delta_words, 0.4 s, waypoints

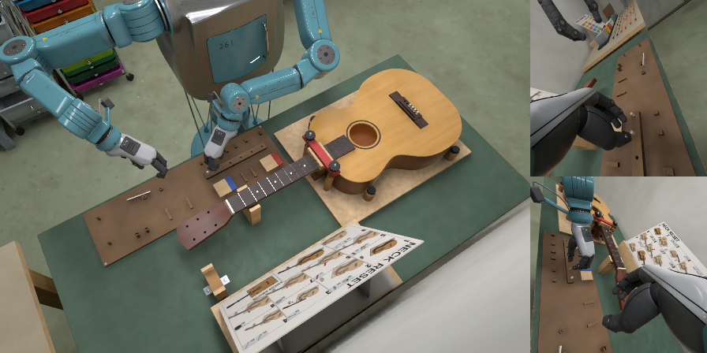R -298 886 466, 0 100 0, 95 0 -32, 41, tips 15 19 125, 24 74 126, 6 74 125. L -142 1025 569, 0 100 0, 48 0 88, 17, tips 15 -31 125, 24 -63 125, 7 -63 125. Base. Camera 1089, 0 89 45, 100 0 0

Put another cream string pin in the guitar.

R right 0 tipaway 0t500500500m500500499 L down 31 away 1 close 5t500498500i500502500m500502500 B500500500
